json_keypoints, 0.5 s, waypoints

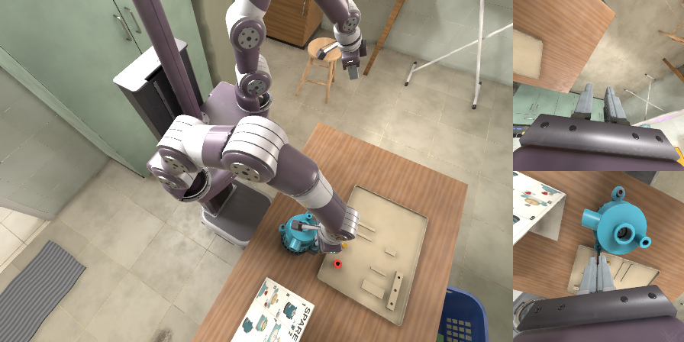R 480 -121 269, 1 0 -100, -52 85 0, 5. L 328 429 420, 32 30 -90, -38 91 16, 24. Base. Camera 395 -318 1004, -25 37 -89, 86 51 -3
{"right": {"points": [479.2, -121.3, 389.2, 486.4, -132.1, 269.2, 473.3, -110.6, 269.2]}, "left": {"points": [289.1, 393.6, 528.3, 319.5, 449.0, 423.9, 336.3, 409.3, 416.9]}, "base": [0.0, 0.0, 0.000]}

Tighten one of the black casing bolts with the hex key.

{"right": {"points": [479.8, -119.3, 387.2, 474.9, -127.1, 267.1, 485.2, -110.0, 267.3]}, "left": {"points": [289.4, 393.7, 528.3, 319.8, 449.0, 423.9, 336.6, 409.3, 416.9]}, "base": [0.1, 0.1, 0.001]}
